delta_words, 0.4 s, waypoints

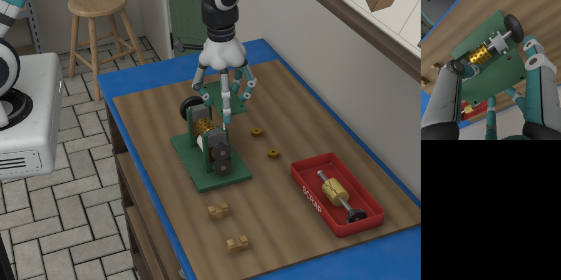R -15 808 1301, 0 100 0, 94 0 34, 58, tips 0 -38 146, 89 -29 145, 20 30 146, -20 30 146, -91 -29 145. Base. Camera 986, -3 58 81, 100 6 0

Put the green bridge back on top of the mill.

R left 39 down 6 near 14 tipleft 1 close 15t500528488i501500499m495478492r504478492l501500500 B500500500
